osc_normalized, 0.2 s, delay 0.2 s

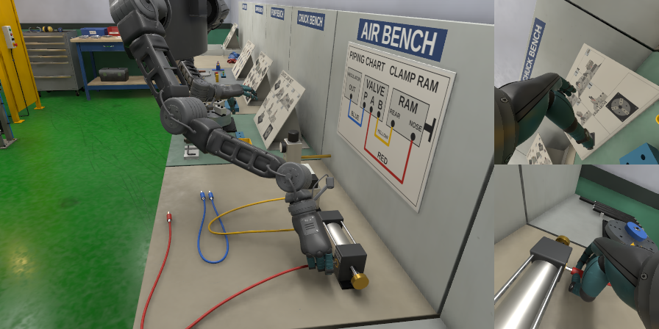R 662 -475 882, 23 11 -97, 43 -90 0, 2, tips 18 34 106, 19 57 108, 7 45 63, -10 43 56. L 170 259 1023, 25 65 -71, -75 -34 -57, 96, tips 15 12 123, 21 -106 124, 4 -106 125, -13 -107 122. Base. Camera 710 -1111 1445, -32 84 -44, 93 36 1

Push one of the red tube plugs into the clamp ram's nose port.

[0.013, 0.001, 0.004, 0.000, 0.000, 0.000, 1.00, 0.000, 0.000, 0.000, 0.000, 0.000, 0.000, 0.000, 0.000, 0.000, 0.000, 0.000, 0.000, 0.000, 0.000, 0.000, 0.000, 0.000, 0.000, -1.00, 0.000, 0.000, 0.000, 0.000, 0.000, 0.000, 0.000, 0.000, 0.000, 0.000, 0.000, 0.000, 0.000, 0.000, 0.000]
